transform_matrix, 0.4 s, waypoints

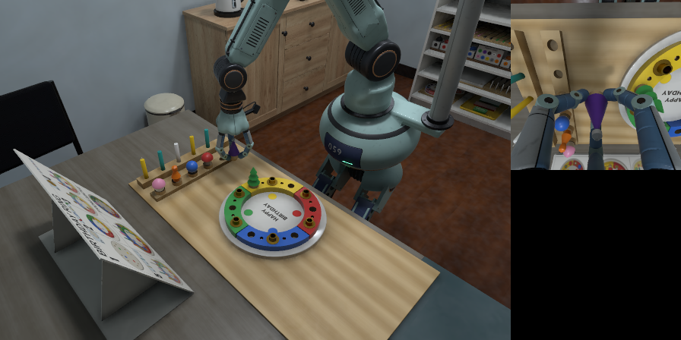R 374 -159 99, 0 -1 -100, 51 86 -1, 25, tips 0 -20 145, 18 11 146, -18 10 145. Base. Camera 934 518 744, -54 -56 -63, -72 69 0
matrix: -0.859 0.512 -0.004 0.374 0.513 0.859 -0.008 -0.159 0.000 -0.009 -1.000 0.099; gripper: 0.025; thumb: 0.000 -0.020 0.145; index: 0.018 0.011 0.146; middle: -0.018 0.010 0.145
base: 0.000 0.000 0.000

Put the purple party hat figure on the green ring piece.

matrix: -0.859 0.512 -0.001 0.457 0.512 0.859 0.000 -0.071 0.001 -0.001 -1.000 0.101; gripper: 0.011; thumb: 0.000 -0.015 0.143; index: 0.009 0.006 0.142; middle: -0.009 0.006 0.142
